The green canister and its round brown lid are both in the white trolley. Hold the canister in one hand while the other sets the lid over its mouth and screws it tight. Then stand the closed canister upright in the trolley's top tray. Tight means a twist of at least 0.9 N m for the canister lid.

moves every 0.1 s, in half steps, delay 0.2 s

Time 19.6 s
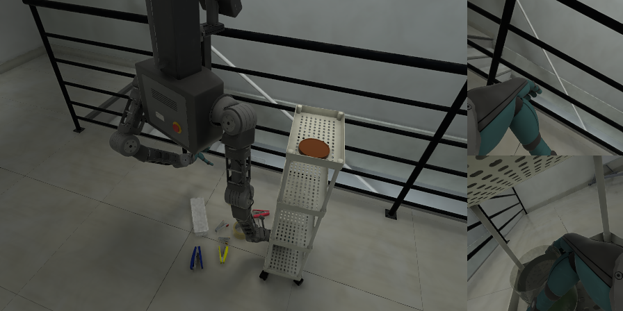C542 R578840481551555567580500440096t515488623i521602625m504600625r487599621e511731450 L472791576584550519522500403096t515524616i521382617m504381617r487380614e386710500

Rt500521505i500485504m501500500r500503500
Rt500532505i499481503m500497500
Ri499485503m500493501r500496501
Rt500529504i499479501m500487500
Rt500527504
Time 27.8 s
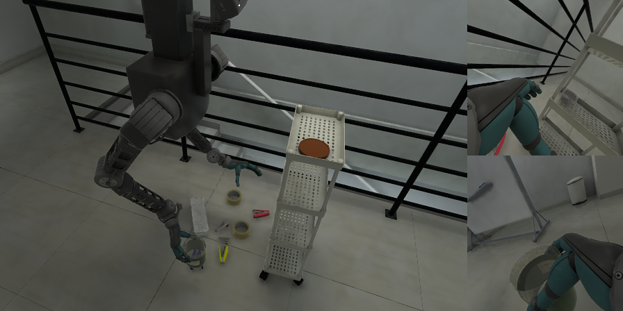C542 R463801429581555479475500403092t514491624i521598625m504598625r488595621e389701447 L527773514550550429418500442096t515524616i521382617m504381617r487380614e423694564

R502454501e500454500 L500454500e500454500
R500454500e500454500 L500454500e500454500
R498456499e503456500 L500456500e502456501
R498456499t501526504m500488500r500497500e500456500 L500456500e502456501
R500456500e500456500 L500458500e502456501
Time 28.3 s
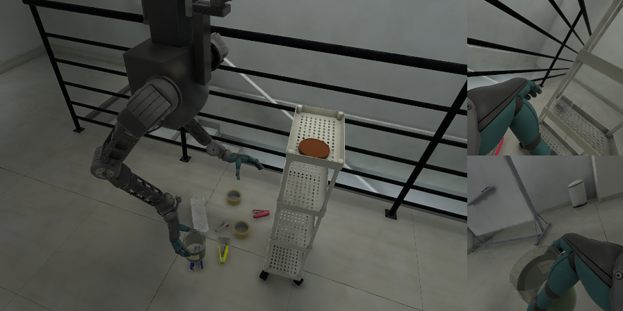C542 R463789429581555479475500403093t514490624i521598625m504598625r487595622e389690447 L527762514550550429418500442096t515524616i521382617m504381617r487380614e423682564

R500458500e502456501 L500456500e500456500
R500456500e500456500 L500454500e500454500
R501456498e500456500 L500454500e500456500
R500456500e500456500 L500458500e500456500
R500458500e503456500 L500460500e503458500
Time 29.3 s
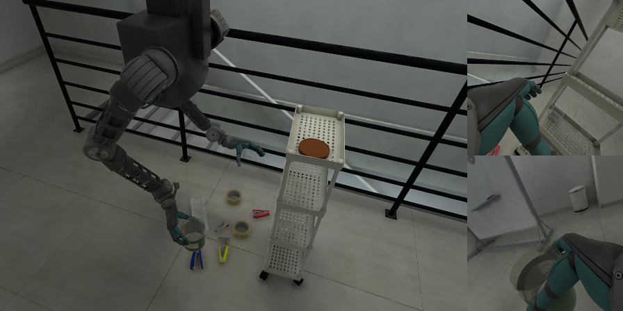C542 R463767429581555479475500403093t515491624i521598625m504598625r487595622e389667447 L527739514550550429418500442096t515524616i521382617m504381617r487380614e423659564

R500456500e500456500 L500456500e500456500
R500456500e500456500 L500456500e500456500
R500460500e502458501 L500458500e502458501
R500458500e502458501 L500458500e500458500
R500456500e500456500 L500458500e500456500
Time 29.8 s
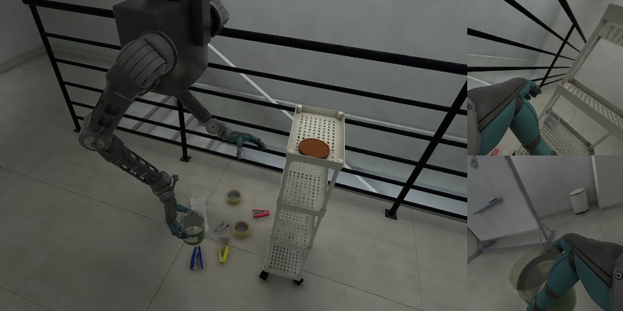C542 R463755429581555479475500403093t515491624i521598625m504598625r487595622e389656447 L527728514550550429418500442096t515524616i521382617m504381617r487380614e423648564

R500454500t499525504i499481502e500454500 L500456500e500456500
R500454500e500454500 L500454500e500456500
R500456500e500456500 L500454500e500456500
R500456500e500456500 L500456500e500456500
R500458500e501456498 L500458500e502456501
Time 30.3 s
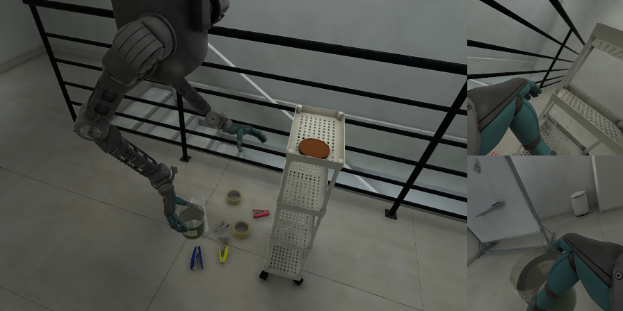C542 R463744429581555479475500403093t515490624i521598625m504598625r487595622e389645447 L527717514550550429418500442096t515524616i521382617m504381617r487380614e423637564

R500456500e501456498 L500456500e502456501
R500458500e503458500 L500458500e502458501
R500462500e504460501 L500464500e504460501
R500470500e509466502 L500472500e507466501
R500480500e507476501 L500478500e504476501
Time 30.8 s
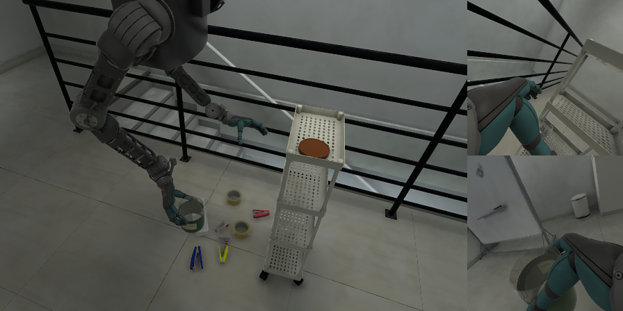C542 R463734429581555479475500403094t515490624i521598625m504598625r487595622e390634447 L527706514550550429418500442096t515524616i521382617m504381617r487380614e423626564

R500488500e503486500 L500486500e500486500
R500494500
hold
R500498500
hold
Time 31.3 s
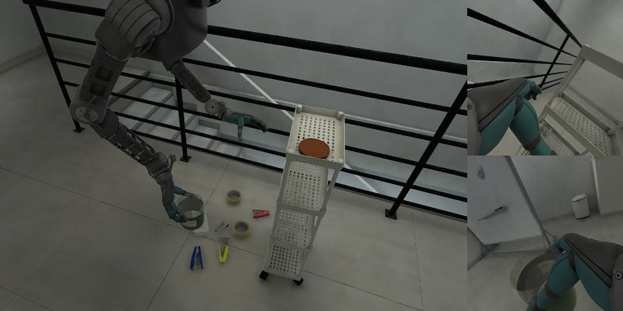C542 R463730429581555479475500403094t515490624i521598625m504598625r487595622e391628447 L527702514550550429418500442096t515524616i521382617m504381617r487380614e424621564

hold
R508492506500496500500 L500498497500502500500
R518486512500490500500e492496481 L499498494498506499500
R532476521500480500500 L499496492497510497500e515508538
R544466528500472500500 L499496489497514497500
R559454538500464500500 L500494484497518497500
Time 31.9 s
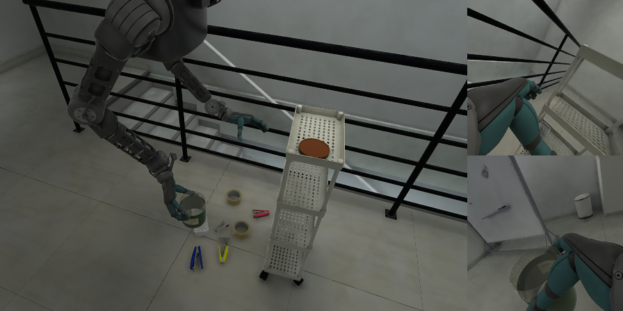C542 R465728430581555483479500402094t515490624i521598625m504598625r487595622e390628446 L527702513548549428417500444096t515524616i521382617m504381617r487380614e424621565

R567448544501458498500 L498494480495522496500
R573446547501454498500 L496492476494526495500
R576444549501454498500 L496492473491530495500
R577444547498454499500 L497490472491532495500
R577444547498454499500 L500492472492534494500
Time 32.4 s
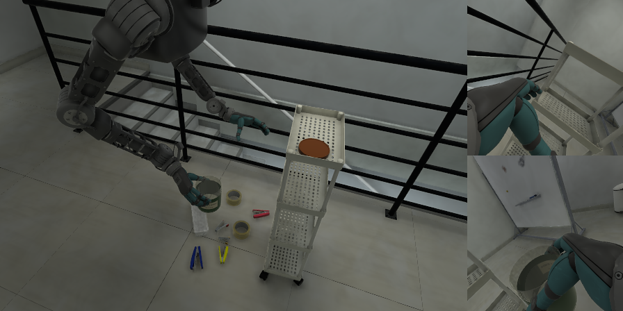C542 R481716442583555511513500401094t515490624i521598625m504598625r487595622e386625437 L525700508536545418408501460096t515524616i521382617m504381617r487380614e431624578

R577444547501454498500 L498492470492532494500
R577444547501454498500e513504465 L498492470494530495500
R579444549501454498500e518510471 L497492466493528497500
R577446547500456500500e521514484 L498492465494524498500
R580446547500456500500e532520480 L498494467495520496500
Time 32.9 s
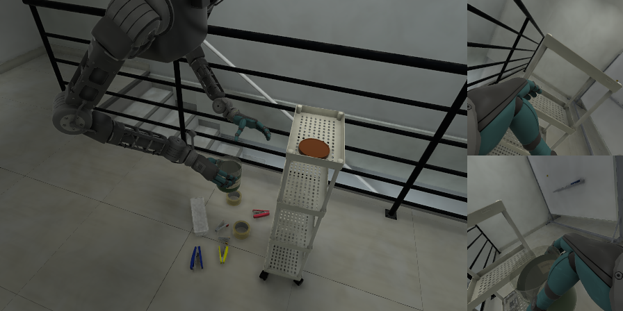C542 R500703456572555542551500414094t515490624i521598625m504598625r487595622e387625428 L524698500514538409401503486096t515524616i521382617m504381617r487380614e448627594

R579444549501456498500e556524440 L498496470497516497500
R570448544501458498500e581522401 L499498473497512497500
R558458534500466500500e589514394 L500496474
R539472524500476500500e574506421 L500498482
R523484519500484500500e553502450 L498500490500502500500
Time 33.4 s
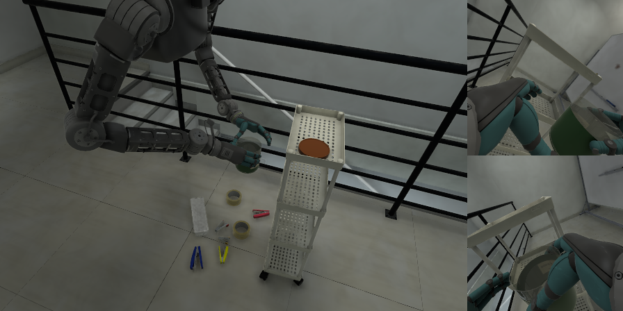C542 R519689468552554566578500438094t515490624i521598625m504598625r487595622e398630417 L523697492501534406400505500096t515524616i521382617m504381617r487380614e460630598

R510492510500490500500e527500476 L498500496
hold
R501500498
hold
hold
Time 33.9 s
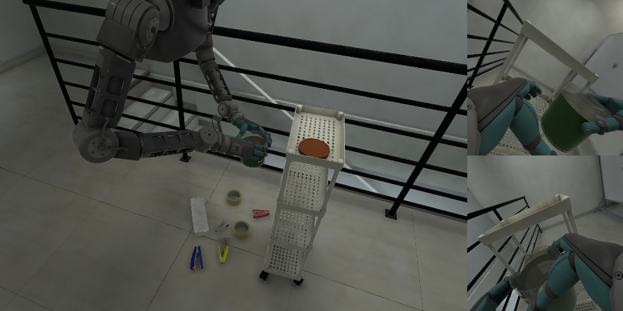C542 R523686472545554571584500446094t515490624i521598625m504598625r487595622e410630405 L523697490500534406400506502096t515524616i521382617m504381617r487380614e461631596

L502498494
L503496484
L504492470502498501500
Rt499525504 L506488458
L505486453502500501500
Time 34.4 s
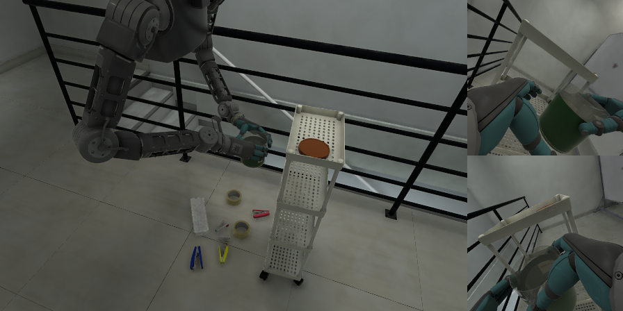C542 R523686472545554571584500446094t515490624i521598625m504598625r487595622e410630405 L523696488500534406400505501096t515524616i521382617m504381617r487380614e461632596

L505488453502500501500
L503492461
L500496469
L499500479
L500500487
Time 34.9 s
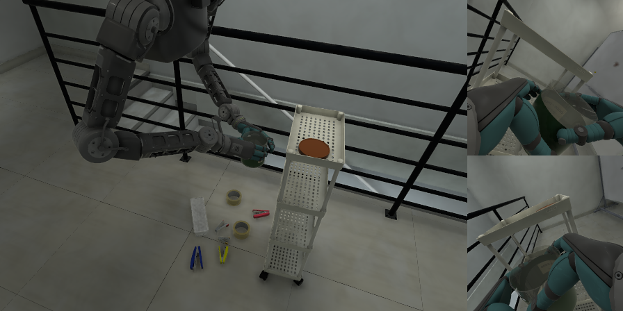C542 R523686471545554571584500446093t514490624i521598625m504598625r487595622e410630405 L524694477501535406400504501096t515524616i521382617m504381617r487380614e458635587

L499500494
hold
hold
hold
hold
Lt500493505i500513507m500512507r500513508
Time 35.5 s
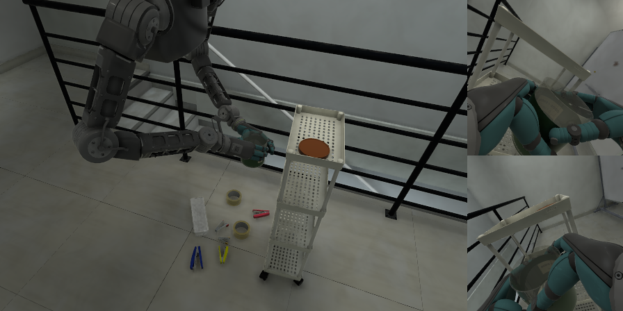C542 R523686472545554571584500446093t514490624i521598625m504598625r487595622e410630405 L524694475501535407400504501096t515524616i521382617m504381617r487380614e457636585

Lt500488507i500513508
Li500513507m500512506r500513506
Lt500490504i500512503m500512502r500514501
Lt500495502i500506501m500511501r500512500
Lt501498500i500498499m500513500r500511500
Lt501497501m500513500r500505500
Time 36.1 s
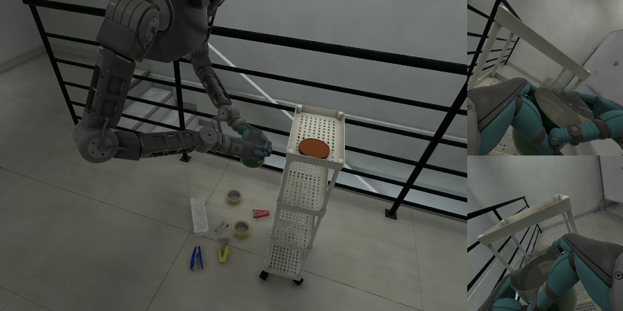C542 R523686471545554571584500446093t514490624i521598625m504598625r487595622e410630405 L524694475501535407400504501096t515515622i521395624m504396625r487397622e457636585

Lt500480505i500509503m500503501r500499500
Lt500462505i500521504m500505500
Lt501447502i500530504m500511500
Lm500513499
hold
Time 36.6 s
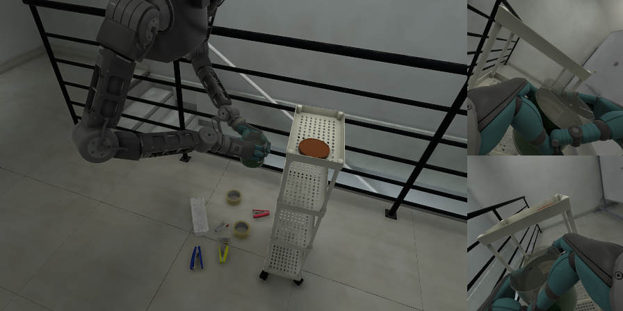C542 R523686471545555571584500446093t514490624i521597625m504598626r487595622e410630405 L524694475501535406400504501095t515511623i521398625m504406626r487405622e457636585

hold
Lm500511499
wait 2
Rt501512503i499491501m501495500r500498500
Rt500501500i500500501m500499500r500500501
Rt500498499i500502500m500502500r500502500
Rt500497498i500503500m500504500r500504500
Rt500492496i500511497m500516496r500516497
Rt504484491i501519491m500518494r500520494
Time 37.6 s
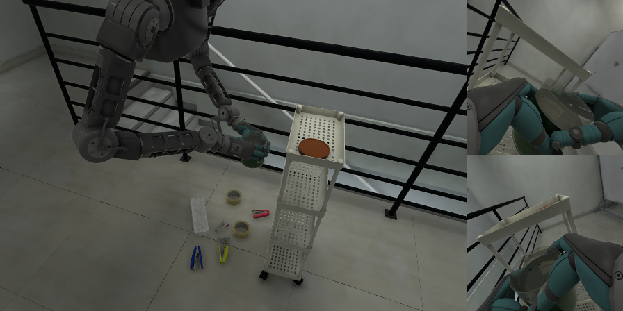C542 R523686471545554571584500446096t513488623i521600625m504598625r487595622e409630405 L524694475501535406400504500092t514510623i521399626m504407626r487404622e457635585

Rt498489494i501518490m500513495
Rt501498499i501512491m500505497 Lt504451501
Rt502504502i500503497
Rt504502501i500497500
R498494499t501501500i500496502
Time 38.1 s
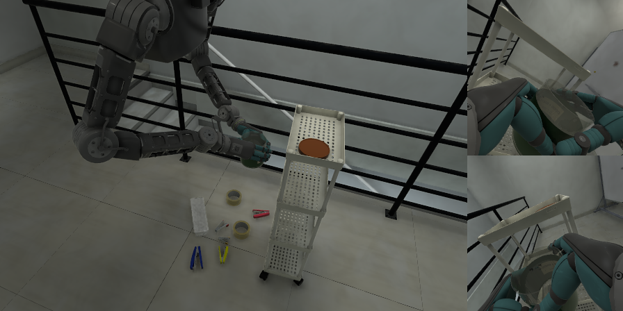C542 R523686472545554571584500446096t513474616i521620618m504617620r487616616e410630405 L524694475501535406400504501092t513510623i521399626m504407626r487404622e457636585

R497486497t499500500
R497470495t498500500 Lt505451501i498528503
R498452493500496497500i500499500
R503434500502490491500
R511420514504482483500
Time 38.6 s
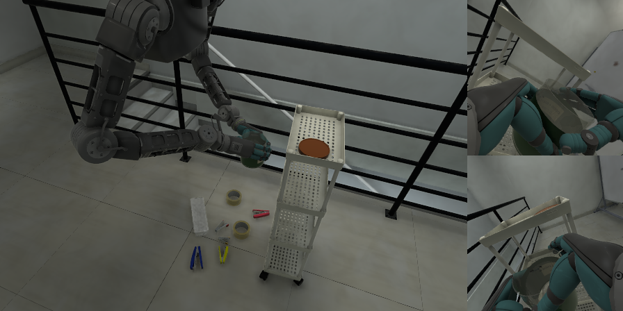C542 R523683471545554571584500446096t515478617i521617618m504617619r487617616e410629402 L524694475501535407400504501092t513510623i521399626m504407626r487404622e457636585

R522408533507470472500
R532402549508456465500 L502500501
R536400557507444459500
R535400562503436458500
R528412554495436465500
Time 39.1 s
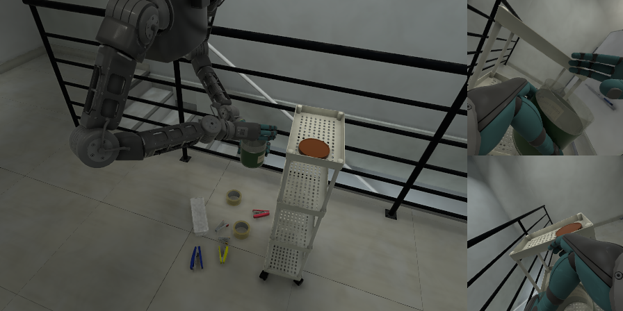C542 R526663477538544581592486464096t515478617i521616618m504617619r487617616e416626393 L524694475501535407400504501092t514510623i520399626m504407626r487404622e457636585

R524434537486444476500
R521452522483452483500e622444445
R519464515478458490500e609442457
R521476506473466496500e604430461
R526488493467474499500e600416463
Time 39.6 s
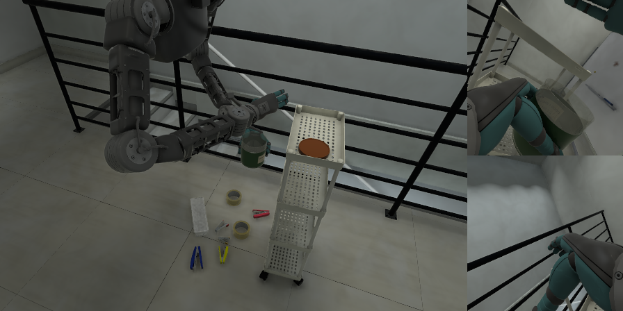C542 R532643489506543590591462513096t515478617i521616618m504617619r487617616e444618381 L524694475501535406400504501092t514510623i520399626m504407626r487404622e457636585

R531492484466480501500e588416474
R538494479462484502500e581418483 Lt503452501i500528503
R548500469457494506500e578412489
R561506457449502505500
R575510440444514506500
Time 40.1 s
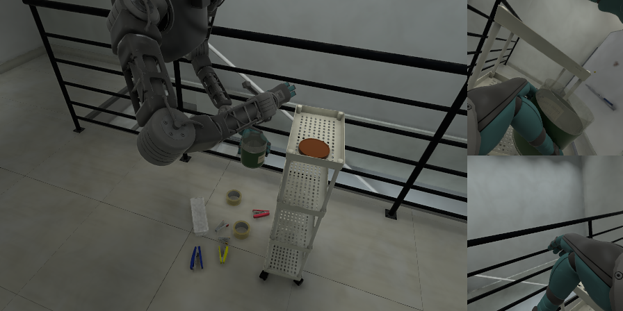C542 R538640487487566574585469543096t515478617i521616618m504617619r487617616e468600373 L524694475501535406400504501092t514510623i520399626m504407626r487404622e457635585

R586512426441526506500
R592518415442538502500
R588526411446542497500
R577536418453540495500
R564548428459534493500
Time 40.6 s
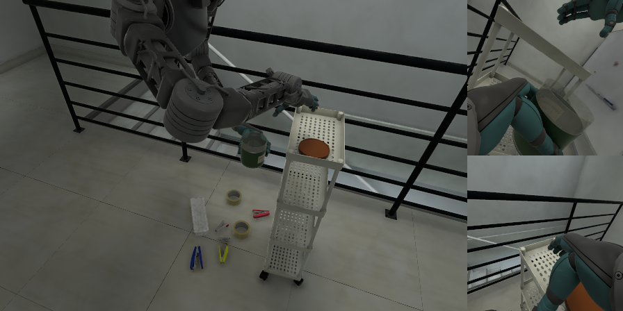C542 R557644470490592538592494538096t515478617i521616618m504617619r487617616e482584374 L524694475501535407400504501092t514510623i521399626m504407626r487404622e457636585

R547554445468524495500e522516523
R532554461477516497500e518516520
R519544477487508497500e511514514
R509534492
R503518500
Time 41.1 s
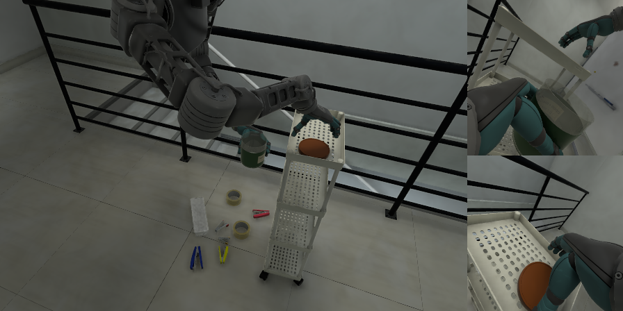C542 R572655452500600508599499514096t515478617i521616618m504617619r487617616e488586379 L524694475501535407400504501092t514510623i521399626m504407626r487404622e457636585

R502508501500500500500
hold
hold
hold
hold
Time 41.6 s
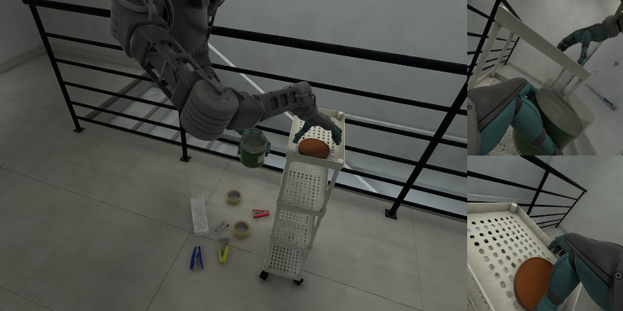C542 R573660450501600505599498513096t515478617i521616618m504617619r487617616e488588381 L524694475501535407400504501092t514510623i521399626m504407626r487404622e457636585

R501504498
R501508496 Lt503453502m500511500
R501510496
R502510494
R504512495
R503512497
R501512498
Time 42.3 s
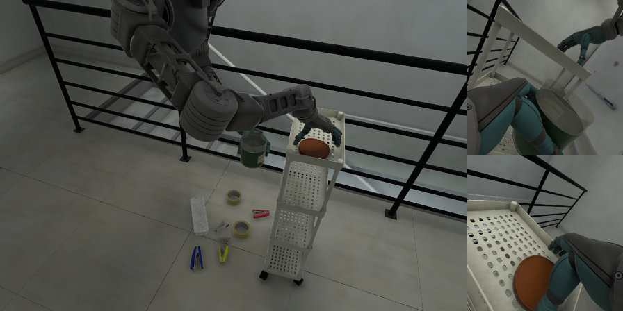C542 R574662449501600505599498513096t515478617i521616618m504617619r487617616e488589381 L524694475501535407400504501093t514511623i521400626m504407626r487404622e457636585

R501510498
R500512500
R500512500
R500512500
R501510498
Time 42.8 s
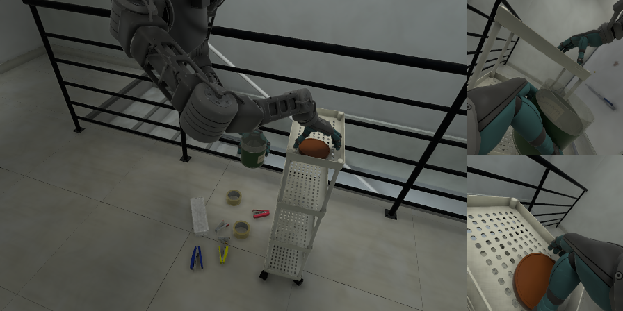C542 R574665449501600505599498513096t515478617i521616618m504617619r487617616e488590381 L524694475501535407400504501093t514511623i521400626m504407626r487404622e457636585

R500510500
R500512500
R499512502
R500512500
R500512500
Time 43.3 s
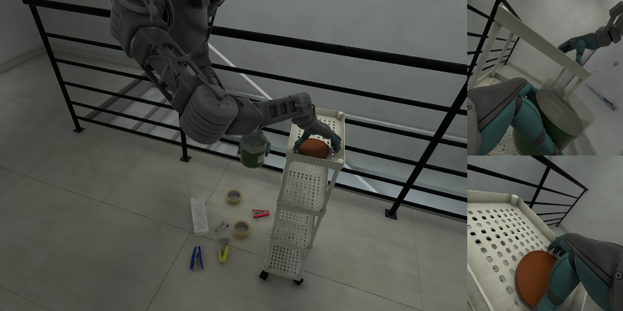C542 R574668449501600505599498513096t515478617i521616618m504617619r487617616e488592382 L524694475501535407400504501093t514511623i521400626m504407626r487404622e457636585

R500500500
hold
hold
Rm500499500
hold
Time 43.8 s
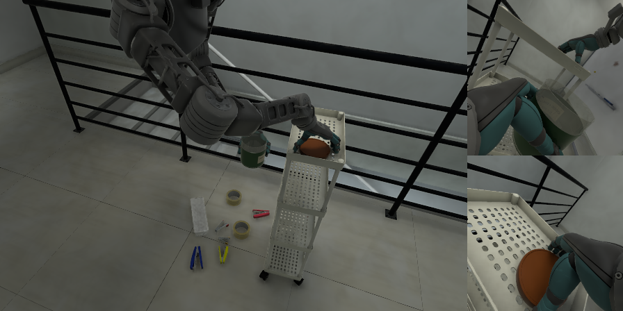C542 R574669449501600505599498513096t515477617i521616618m504617619r487617616e488593382 L524694475501535407400504501093t514511623i521400626m504407626r487404622e457636585

hold
Ri500501500m500499501r500499501
Rt500511506i500490506m500488506r500488506
R500502500t500512506
R498504499i500488506m500487505r500488504
Rt500515504i500489503m500487503r500489501
Rt500503501i500501499m500487502r500488500
R494506501r500498500
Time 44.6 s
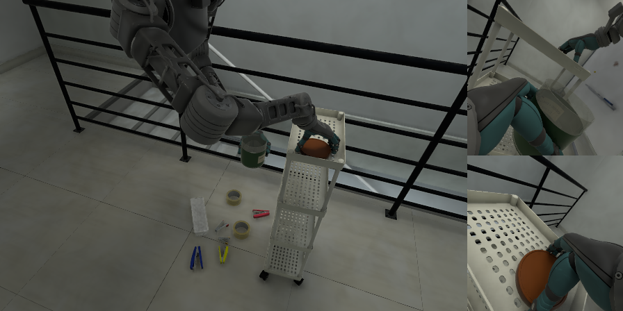C542 R575668449502600505599497513096t515484621i521607623m504611623r487605622e488592382 L525694475501535406400504501093t514511623i521400626m504407626r487404622e457636585

Rt500502501i500503499r501503500
R496506499t500505501i500502499m500498501r501502500
R496506499t500513503i499497501m501495501
R496504499t500520505i499492503m501492502r500498500
Rt499522505i499490503m500489502r500497501
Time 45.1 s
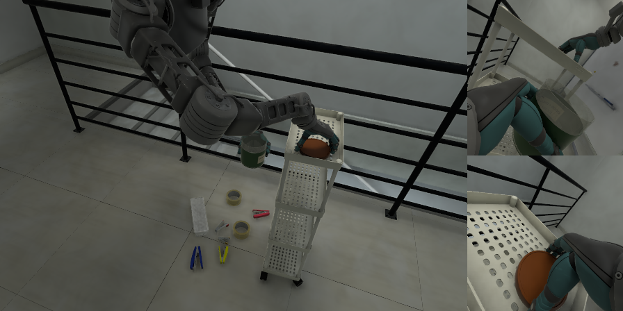C542 R575667449502600505599497513096t515483621i521609622m503605624r488601622e488593382 L524694475501535407400504501093t514511623i521400626m504407626r487404622e457636585

Rt499520504i500491502r500496501 Lt504454502
Rm500488501r500495501
R498504499i500492502m501488501
hold
hold
R497502500
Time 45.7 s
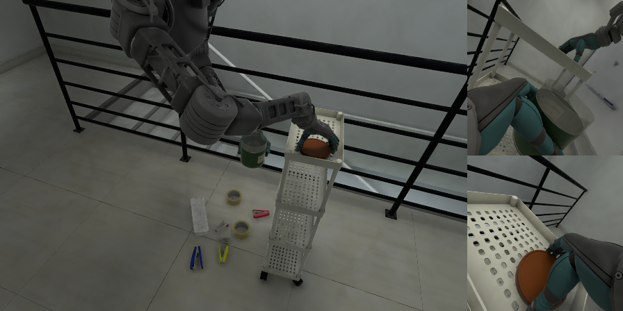C542 R575667449502600505599497513096t516487622i521606623m503606624r487601622e488592382 L524694475501535407400504501093t515511623i521400626m504407626r487404622e457636585

R497494500
R498482499
R500464500
R499450502500498500500
R491444505502488501500
R480444509502474501500
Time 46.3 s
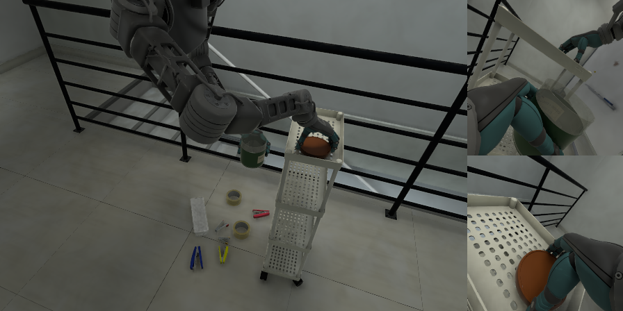C542 R574664449501600505599498513096t516487622i521606623m504605624r487601622e488591381 L524694475501535407400504501093t515511623i521400626m504407626r487404622e457636585

R462456515500454500500e487456474
R448472522499436502500e487452474 Lt502454502
R440488526502426501500e492450481
R438494529502422501500e499456489
R438498529502422501500
